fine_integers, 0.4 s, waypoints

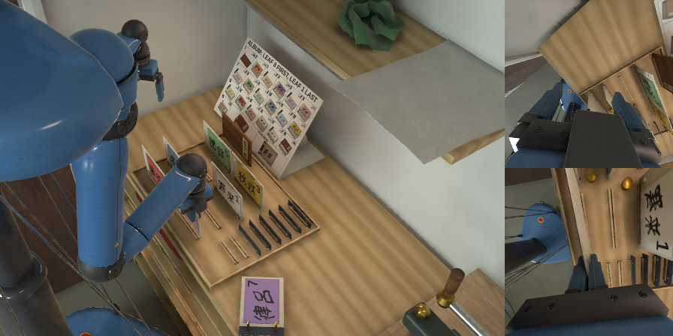R 317 -217 919, 10 11 -99, 88 -47 4, 9. L 596 125 1025, 0 0 -100, 26 -96 0, 94. Base. Camera -505 -810 2136, 62 31 -72, 46 -89 1
31737,-21727,91884,-26490,-15891,-2291,852,59629,12509,102545,31119,4171,36,9400,0,0,0

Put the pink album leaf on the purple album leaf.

29953,-26712,95830,-25427,-20373,1457,34,59621,12505,102550,31119,4171,36,9400,-3,0,1
